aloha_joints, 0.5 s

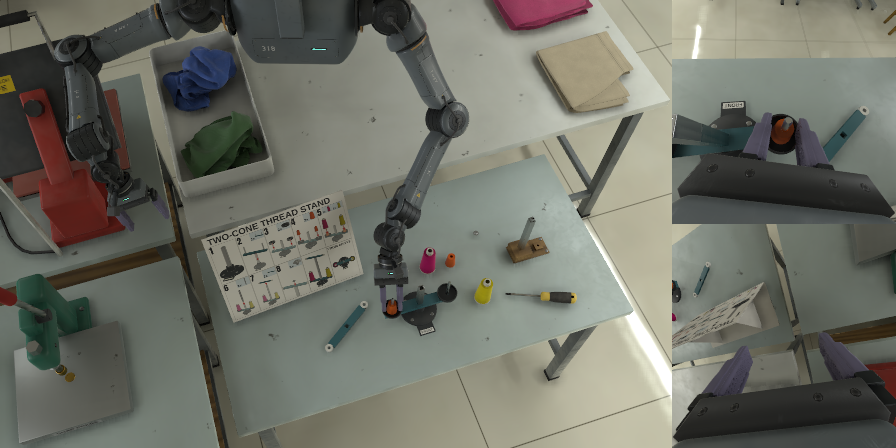R joints 60 71 -61 99 -75 1 -80, 484 -388 343, 17 28 -94, 27 -94 -23, 94. L joints 22 33 -53 73 1 -38 -117, 599 275 87, 68 7 -73, 9 -100 -1, 35. Torso joints 547. Base. Camera 1384 242 1899, -50 -7 -86, -6 100 -4
[0.392, 0.582, -0.929, 1.275, 0.013, -0.659, -2.041, 0.37, 1.040, 1.242, -1.070, 1.720, -1.312, 0.026, -1.400, 1.00, 0.547, 0.000, 0.000, 0.000]

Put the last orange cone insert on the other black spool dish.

[0.376, 0.613, -0.920, 1.345, 0.005, -0.696, -2.030, 0.45, 1.040, 1.242, -1.070, 1.720, -1.312, 0.026, -1.399, 1.00, 0.547, 0.000, 0.000, 0.000]
